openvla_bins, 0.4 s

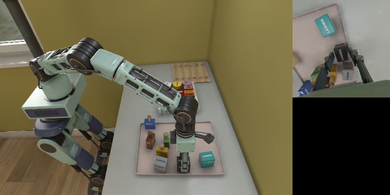R 149 249 772, 10 75 65, -6 66 -75, 54. Base. Camera 1589, -10 -75 -65

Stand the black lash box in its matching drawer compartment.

128 128 128 128 128 128 68 128 128 128
